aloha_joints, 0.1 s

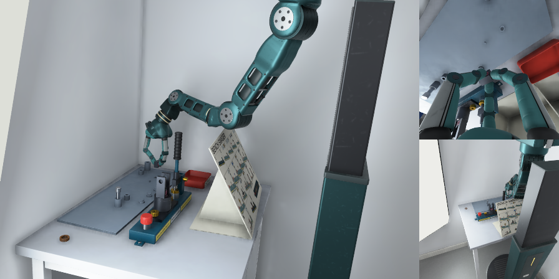R joints 22 24 74 30 -74 132, 536 -128 109, -5 4 -100, -90 -42 3, 12, tips 0 -15 152, 10 6 151, -14 8 151. Torso joints 799. Base. Camera -79 1113 563, 31 -92 -25, -94 -34 8
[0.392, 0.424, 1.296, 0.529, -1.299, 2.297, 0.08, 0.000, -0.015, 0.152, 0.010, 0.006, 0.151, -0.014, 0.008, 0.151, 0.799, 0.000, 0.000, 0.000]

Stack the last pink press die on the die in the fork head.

[0.316, 0.346, 1.532, 0.517, -1.464, 2.425, 0.00, 0.000, 0.000, 0.144, -0.005, -0.004, 0.141, 0.003, -0.004, 0.140, 0.799, 0.000, 0.000, 0.000]
